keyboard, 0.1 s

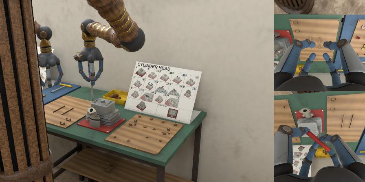R -246 573 1653, 0 100 0, -22 0 98, 103, tips 0 -61 178, 15 0 178, 0 62 178, -13 0 178. L -494 618 1709, 0 100 0, -96 0 -28, 46, tips 0 33 179, 33 0 179, 0 -33 179, -33 0 179. Base. Camera 807, 0 36 93, 100 0 0

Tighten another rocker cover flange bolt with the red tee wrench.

R> a1 q11 x15
